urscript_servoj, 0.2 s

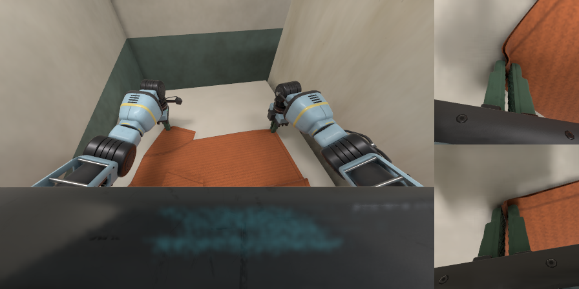R joints 66 19 -45 50 -134 94 -83, 580 -277 162, -5 -2 -100, -98 -18 5, 6. L joints 64 7 -20 42 21 -97 -73, 595 246 162, -5 -1 -100, -99 -16 5, 6. Torso joints 512. Base. Head 0 54. Camera 93 0 715, 58 0 -81, 0 -100 0
servoj([1.1464, 0.3381, -0.7816, 0.8717, -2.3463, 1.6462, -1.4500]) # right
rq_move(241) # right
servoj([1.1151, 0.1168, -0.3437, 0.7335, 0.3626, -1.6921, -1.2668]) # left
rq_move(242) # left
set_torso([0.512])
set_base([0.000, 0.000, 0.0000])
set_head([-0.0005, 0.9502])

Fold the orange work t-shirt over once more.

servoj([1.1446, 0.3403, -0.7816, 0.8732, -2.3462, 1.6448, -1.4489]) # right
rq_move(238) # right
servoj([1.1191, 0.1150, -0.3444, 0.7231, 0.3621, -1.6861, -1.2687]) # left
rq_move(253) # left
set_base([0.000, 0.000, -0.0001])
set_head([0.0009, 0.9495])
